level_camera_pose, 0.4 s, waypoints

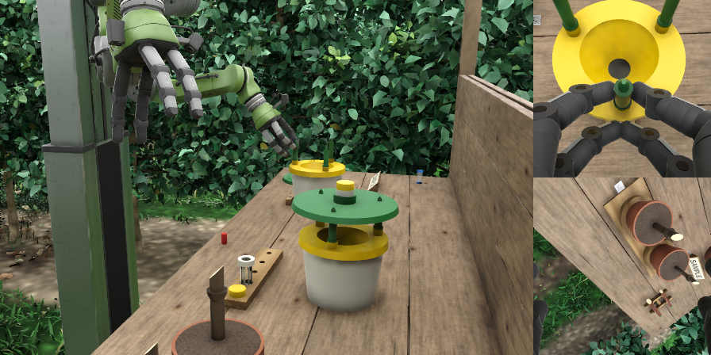R -151 100 693, 13 93 -35, 65 -34 -68, 126, tips 18 -74 147, 18 74 147, -18 74 147, -18 -74 147. L 67 290 1466, 60 78 -20, -31 0 -95, 8, tips 18 12 146, 18 -12 146, -18 -6 146, -18 4 146. Base. Camera 453, 0 25 97, 100 0 0
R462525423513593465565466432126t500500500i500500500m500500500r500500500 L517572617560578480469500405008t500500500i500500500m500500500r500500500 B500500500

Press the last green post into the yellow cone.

R463525423 L517573617559578480468500405000t500481490i500529484m500528482r500472482
